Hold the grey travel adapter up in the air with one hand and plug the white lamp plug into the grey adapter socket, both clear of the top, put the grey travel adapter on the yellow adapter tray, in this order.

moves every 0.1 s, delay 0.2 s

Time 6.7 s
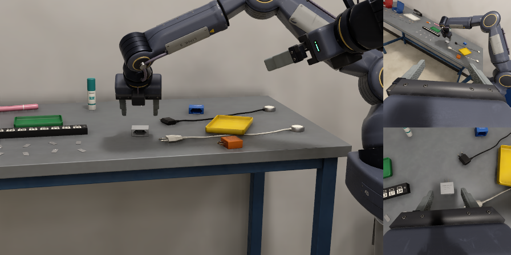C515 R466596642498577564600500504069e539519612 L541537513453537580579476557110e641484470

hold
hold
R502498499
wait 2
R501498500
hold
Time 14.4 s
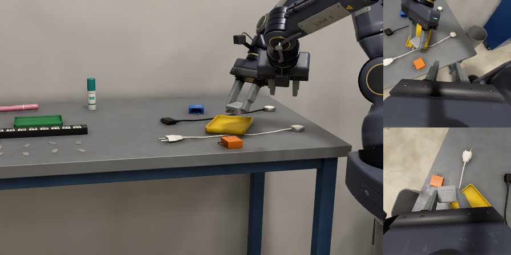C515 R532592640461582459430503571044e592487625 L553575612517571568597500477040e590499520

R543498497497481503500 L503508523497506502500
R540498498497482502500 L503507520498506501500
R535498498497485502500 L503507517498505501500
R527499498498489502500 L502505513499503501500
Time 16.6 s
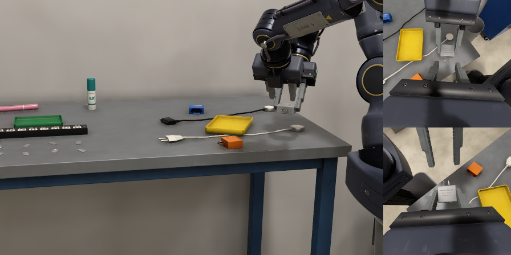C515 R560591638477577440407500536044e593487626 L556582627523577560593500464040e588509535

L506519510
L504514508
L503509506
L503504504
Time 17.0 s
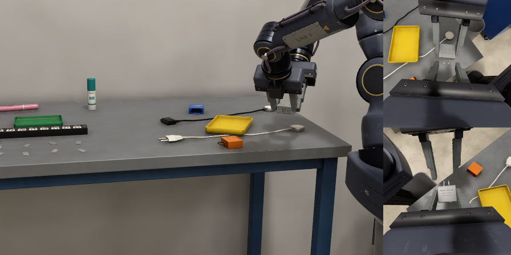C515 R560591638477577440407500536044e593487626 L557590631524577559593499464040e587513539

L502502501
hold
hold
L501499500500500500460
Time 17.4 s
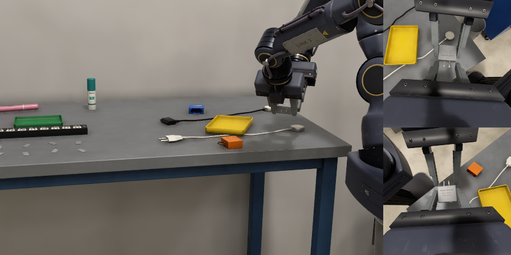C515 R560591638477577440407500536044e593487626 L558592633524577559593499464040e587514540

hold
hold
hold
hold
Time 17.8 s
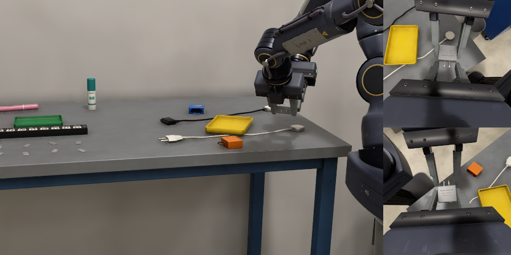C515 R560591638477577440407500536044e593487626 L558592633524577559593499464026e587514541

hold
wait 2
R501499500500500500519
hold
hold
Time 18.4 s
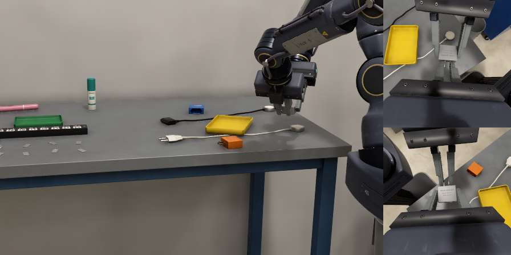C515 R560591638477576440407500536044e593487626 L558592633524577559593499464013e587514541

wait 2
L501499499
R501498500
R502494502
R503488506
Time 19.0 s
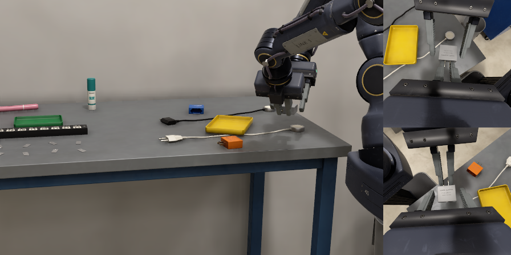C515 R560591638477576440407500536063e593487626 L558592633524577559593499464013e587514540

R504482509501501500500
R500479511501503500500
R493480511501505499500
R480485510502508497500
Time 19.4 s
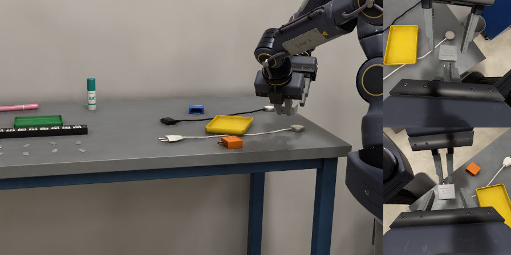C515 R561586642477577441407500537063e596486624 L558592633524577559593499464013e587514540

R468492506504512496500
R459498503505515496500
R455501502506517496500
R453502501506518495468
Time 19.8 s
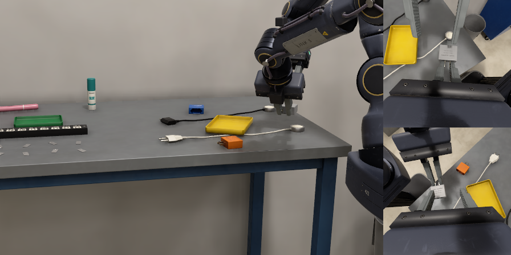C515 R551581645472580447413503549063e597485623 L558592633524577559593499464013e587514540

R453502499506518495500
R455502496505517495500
R457502492505517495500
R458502489506518495500
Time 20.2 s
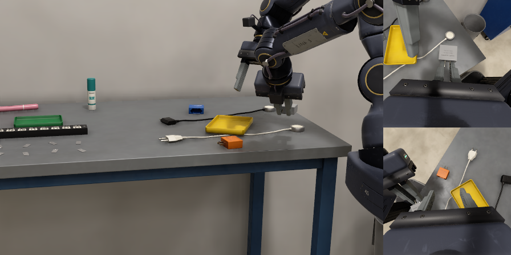C515 R531582646468586461428504569062e595486623 L558592633524577559593499464013e587514540

R459502487506518495500
R461504486506518496500
R463507486506516496500
R470512488504513497500
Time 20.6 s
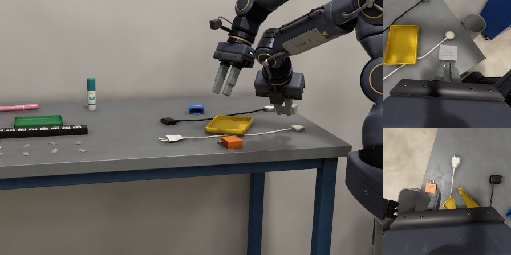C515 R513584642467591476448503585031e589487624 L558592633524577559593499464013e587514540

R477518491503510497500
R487520495502507498500
R495517497
R499511498
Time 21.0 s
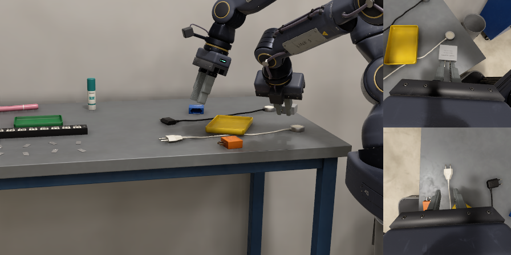C515 R501590638469594487463501593031e580490623 L558592633524577559593499464013e587514540

R501505499
hold
hold
hold
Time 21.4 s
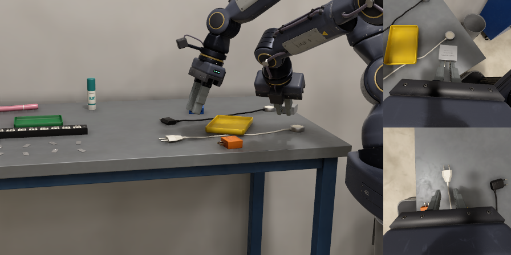C515 R500594637468594488465500594031e577491623 L558592633524577559593499464013e587514540

hold
R501503500
R500509499
R498518499
R496524499
R496527499
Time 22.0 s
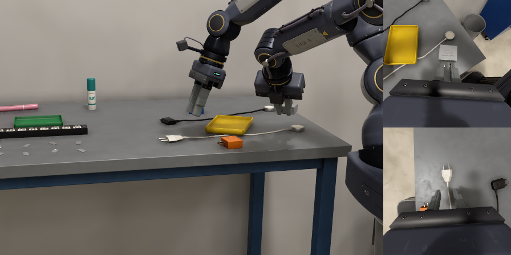C515 R500597637468594488465500594031e575492624 L558592633524577559593499464013e587514540

R496526498
R496519497
R496513497
R497507498
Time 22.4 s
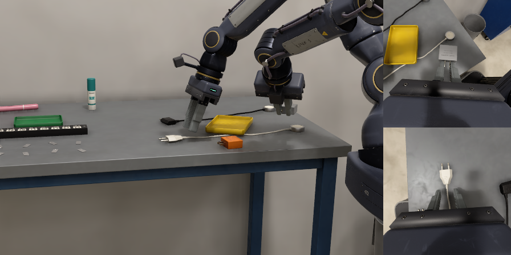C515 R498608637469594488465500593031e567497626 L558592633524577559593499464013e587514540

R499504499
R500501499
hold
R501499499500500500468
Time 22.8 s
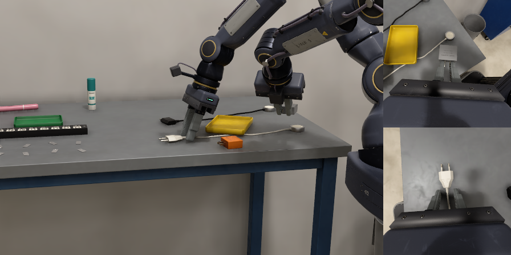C515 R496612636469594488465500594031e565499626 L558592633524577559593499464013e587514540

hold
hold
hold
hold
hold
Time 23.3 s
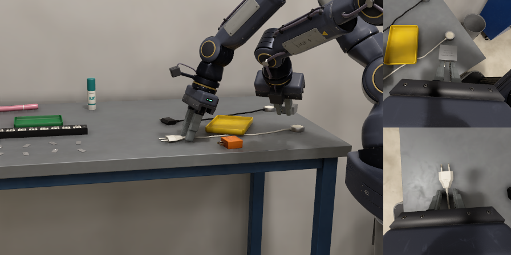C515 R496612636469594488465500594013e565499626 L558592633524577559593499464013e587514540

hold
hold
R504492501 L498499498500499500500
R507485502 L495499495500498500500
R511476505500498501500 L489499492500496501500
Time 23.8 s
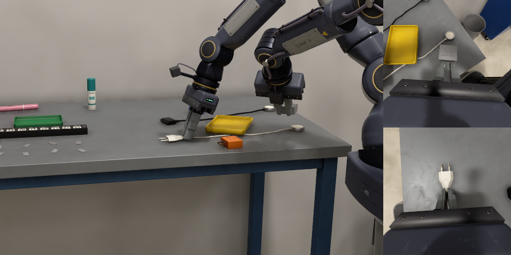C515 R496611637469594488465500594006e566498626 L557592633524577559593499464013e587514540

R513472507500496500500 L485499489500495501500
R514473509500492500500 L478500485500494500500
R513480508500488500500 L474500482501492500500
R511488508500483500500 L469500480501491500500
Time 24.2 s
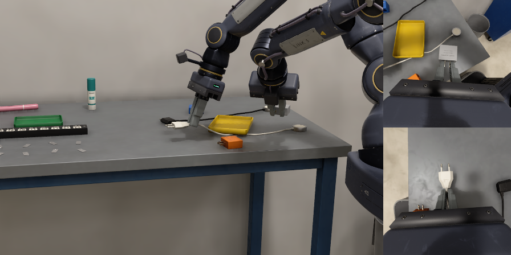C515 R501601639469594486459500591006e574493626 L551592628520577561595499470013e585514538

R510493508500481500500 L468499480500491500500
R510496508500481500500 L467500480500491501500
R511496508500481500500 L468500479500490501500
R511495508500480500500 L468500479501490500500
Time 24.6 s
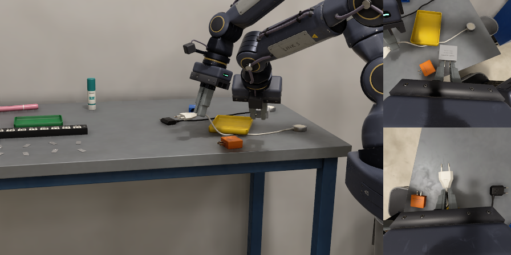C515 R505597643473594479437500578006e576493628 L537593621511577563598500483013e581515533

R511495508500480500500 L470500482500491500500
R510496508500480500500 L473501488500493501500
R510496509500481500500 L479500495500494501500
R511495509500480500500 L484500499500495500500
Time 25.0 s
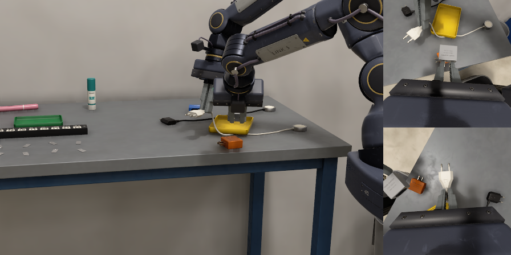C515 R509596646481594472418500557006e576495630 L524593614503577564600500495013e578517530

R511495508500480500500 L490499502500496500500
R511495509500480500500 L495499505
R511496509500481500500 L499499506
R511496508500481500500e498506508
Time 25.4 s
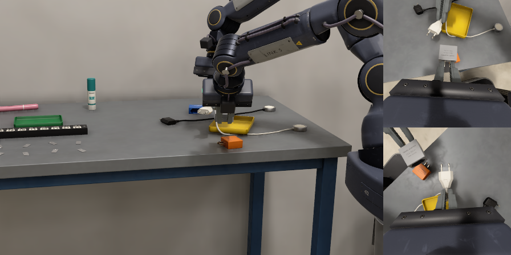C515 R513594650489594467405500531006e575497633 L519593615500577564600500501013e577519532

R510496505500482500500
R509496500500485500500
R508497493500488500500
R505497489500493500500
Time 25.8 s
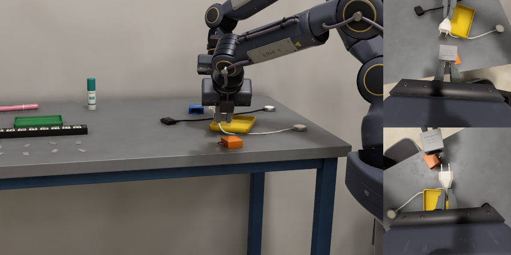C515 R517593652498594466400500506006e575498635 L519593616499577564600500501013e577520533

R503498488500496500500
R502499492
L501499500
hold
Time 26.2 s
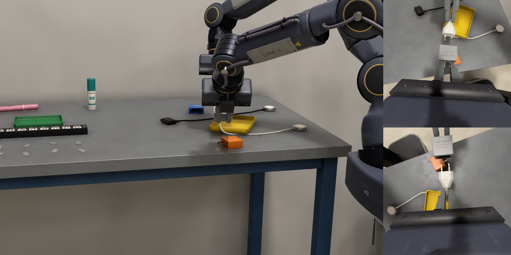C515 R518593649500594466400500499006e575497634 L519593616500577564600500501013e577520533

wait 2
R501499499
R501499498 L501499501
R501500496501499500500 L501499503
R502500495 L502499504
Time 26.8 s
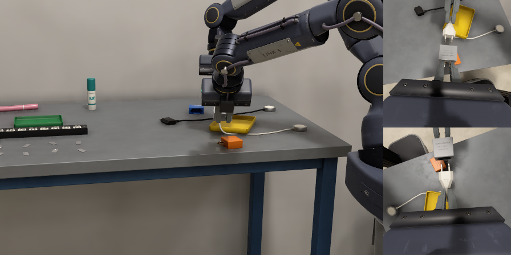C515 R518593648500594466400500499006e576497633 L518593616499577564600500501013e577520533

R502499494 L502499505
R502499494 L501499505
R501499493 L501499505
R501499493 L501499505
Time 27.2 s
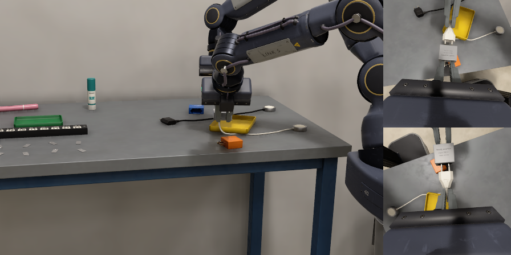C515 R518593646501594466400500498006e576496633 L519593618500577564600500501013e577522535

R501499494 L501498505
R501499494 L501499505
R501499494 L501499505
R502499492 L502499507
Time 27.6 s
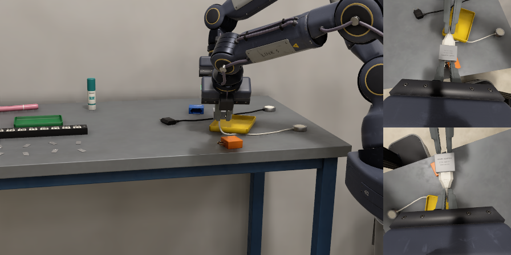C515 R518593644501594467400500498006e576496632 L518593620500577564600500501013e577523536

R502499490 L502498508
R502499489 L502499509
R502499488498499500500 L502498510
R502499486 L502498512
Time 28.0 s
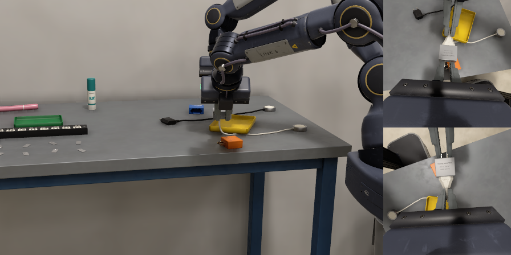C515 R518593643500595468400500499006e577495631 L518593621500577563600500501013e577524537

R502499485 L503498513
R502499483 L503498514
hold
hold
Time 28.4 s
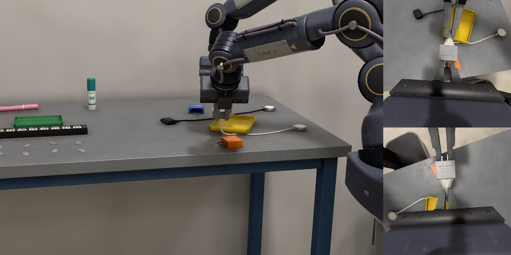C515 R518593643500595470400499499006e578494631 L518593622500578563600500501013e577525539

L504498513
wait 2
R502500486 L504498510
R502500488 L504498508
R502500493 L504498505
R502500498 L504498502
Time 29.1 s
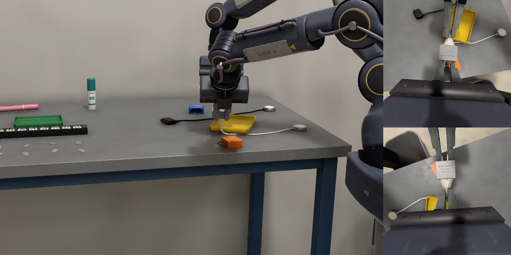C515 R518593643500595470400499499006e578494631 L518593622500578562600500501013e577525538

R502500501 L503498500
R501500502 L503498498
R501500502 L502498497
hold
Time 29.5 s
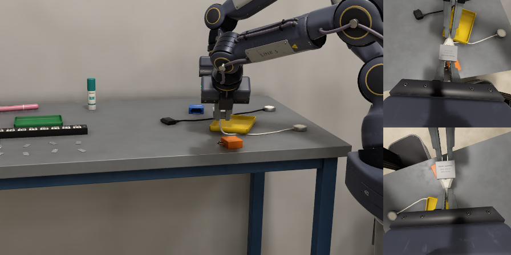C515 R518593643501594466400500498006e577495632 L518593622499577564600500501013e577524538

hold
R501500501 L501498498
L501498499501501500527
R501499500
hold
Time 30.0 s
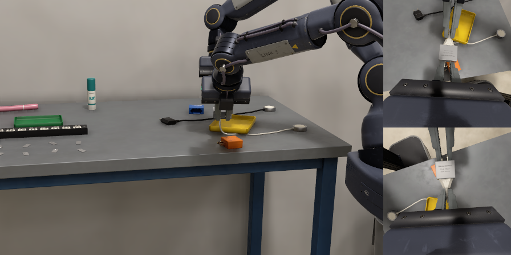C515 R518593643501594466400500497006e576496632 L518594622499577564600500501013e577524538

hold
L502498499500500500500
hold
hold
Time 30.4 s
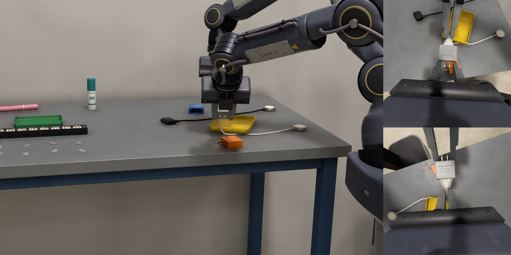C515 R518593643501594466400500498006e577495632 L518593622499577564600500501040e577524537

R501499500 L501496497
R501499502 L501493495
R501499503500498500500 L503488490500499500500
R501499503500495500500 L506484485500497500500
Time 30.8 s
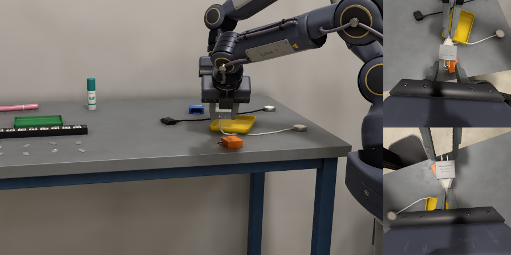C515 R518593643501594466400500497006e576496632 L518592621499577564600500501040e577523537

R501500502500490500500 L510480480500495500500
R500500500500486500500 L514478476500493500500
R499500499500483500500 L518479473500490500500
R499499498500481500500 L520480472500488501500
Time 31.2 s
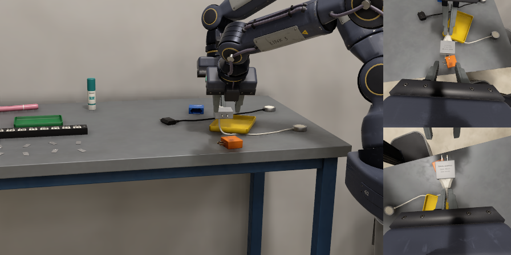C515 R518593644505594467401500485006e574497633 L522585614495576564600500508040e582512530

R499500497500480500500 L522480471500487500500
R499500497500480500500 L522482473500488500500
R499500497500481500500 L519485476500490500500
R499500498500481500500 L516488481499491500500
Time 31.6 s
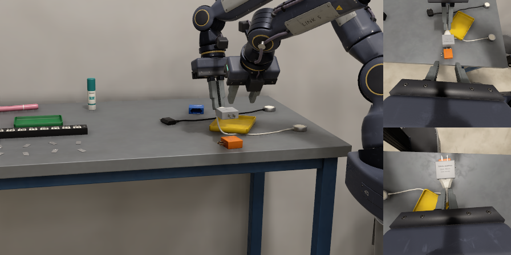C515 R517594644513594469408500461006e572499633 L528578603485576563597500523040e591500523

R499500498500481500500 L511492486499494500500
R498500498499480500500 L508494492500496500500
R498500498500480500500 L504497495
R499500498500480500500
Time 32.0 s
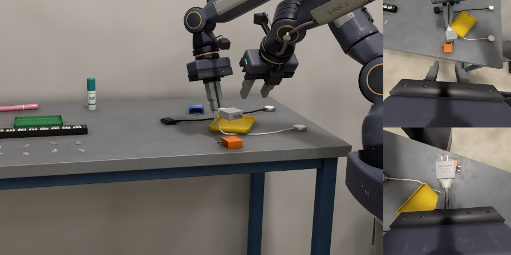C515 R516594643523594474425500434006e567502633 L534573596477576561594500535040e602491518

R499500497500480500500
R499500498500481500500
R498500499500481500500
R498500499500480500500e495505502
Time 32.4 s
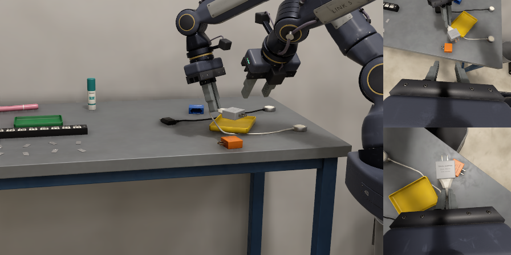C515 R515595642529594481446500416006e565503633 L534573596477576561594500535040e603491518

R500500500500480500500
R501501502500480500500
R502501503500480500500
R503501504500481500500
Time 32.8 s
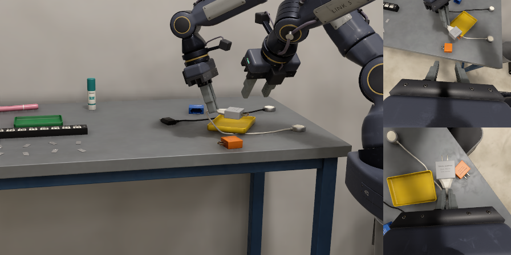C515 R514595642533594489469500405006e563504633 L534573596477576561594500535040e603491518

R503501504500480500500
R503501504500480500500
R503502504500480500500
R503502505500481500500
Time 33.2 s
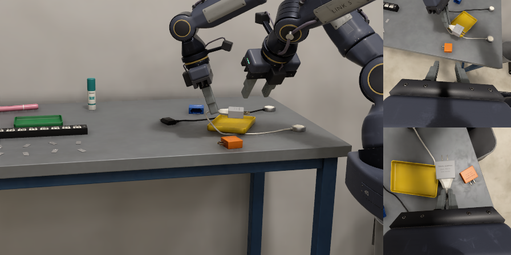C515 R515596644535594499497500400006e563504633 L534573596477576561594500535040e603491518

R502501505500480501500
R502501505500480500500
R503501505500480500500
R503502506500481500500
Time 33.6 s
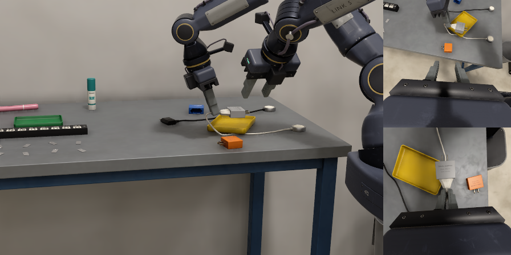C515 R515597647533594509529499404006e564503632 L534573596477576561594500535040e603491518

R505502508500481500500
R506502510500481500500
R507502513501480500500
R509502514501480500500
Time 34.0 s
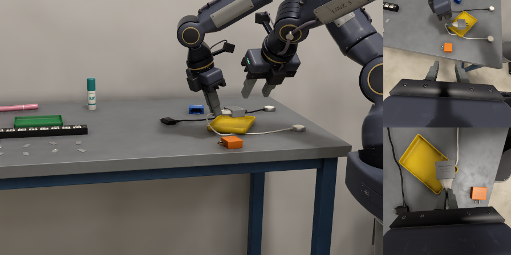C515 R517599650530594518554499416006e566502633 L534573596477576561594500535040e603491518

R509502514500480500500
R508502514500481500500
R507501513500483500500
R507501511500484500500
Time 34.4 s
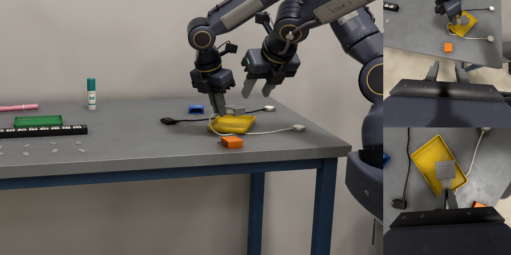C515 R520600656523594526576499435006e570500633 L534573596477576561594500535040e603491518

R506501508500488500500
R504500505500492501500
hold
hold
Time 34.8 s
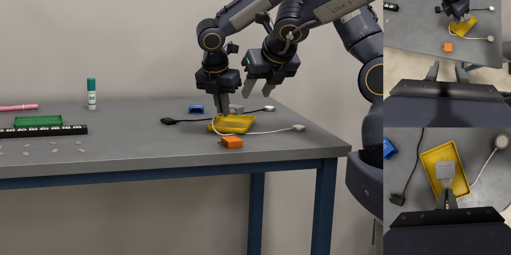C515 R522601660518594529586499450006e573498633 L534573596477576561594500535040e602491518

hold
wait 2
R501502500
R501506501500499500500
R501511501
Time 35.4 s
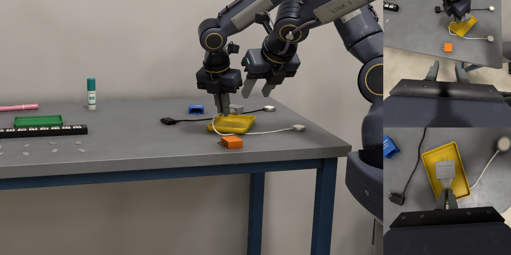C515 R522601660517594529587500450006e573498633 L534573596477576561594500535040e602491518

R501514501501499500500
R501514501501499500500
R501512500500499500500
R502508500
